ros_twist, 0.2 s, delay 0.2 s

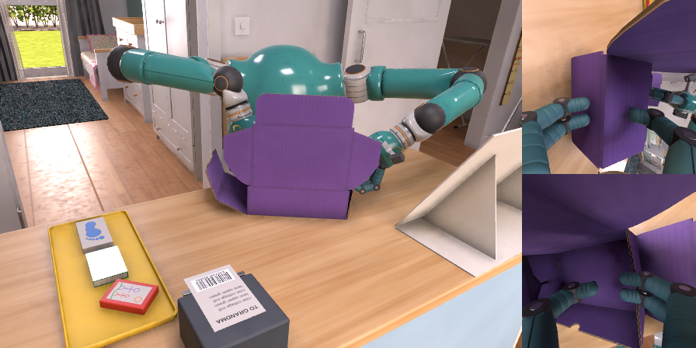R 535 -64 868, 22 38 -90, -13 -90 -41, 26, tips 0 -22 129, 12 21 130, -12 21 130. L 536 125 876, 13 -80 -59, -3 -60 80, 47, tips 0 32 129, 12 -32 131, -12 -32 131. Base. Camera 1376 -77 1269, -91 1 -42, -1 100 3

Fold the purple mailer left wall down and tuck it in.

right_twist: {linear: {x: 0.000, y: 0.000, z: 0.000}, angular: {x: 0.00, y: 0.00, z: 0.00}}
right_gripper: {position: 0.032}
right_thumb: {thumb_x: 0.000, thumb_y: 0.000, thumb_z: 0.000}
right_index: {index_x: 0.000, index_y: 0.000, index_z: 0.000}
right_middle: {middle_x: 0.000, middle_y: -0.001, middle_z: 0.005}
left_twist: {linear: {x: 0.029, y: -0.016, z: -0.040}, angular: {x: 0.94, y: -0.34, z: 0.20}}
left_gripper: {position: 0.048}
left_thumb: {thumb_x: 0.000, thumb_y: 0.000, thumb_z: 0.000}
left_index: {index_x: 0.000, index_y: 0.000, index_z: 0.000}
left_middle: {middle_x: 0.000, middle_y: 0.000, middle_z: 0.000}
cmd_vel: {linear: {x: 0.000, y: 0.000}, angular: {z: 0.00}}
